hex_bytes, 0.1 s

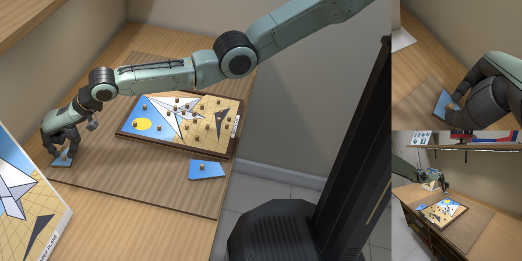R -304 849 880, 0 100 0, -100 0 3, 7, tips 19 37 148, 21 74 150, 8 53 90, -13 48 79. Base. Camera 895, 5 64 77, 100 -8 0

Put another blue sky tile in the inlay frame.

7FE804817800800800FB28008008008037E8802800800800800800800800800800
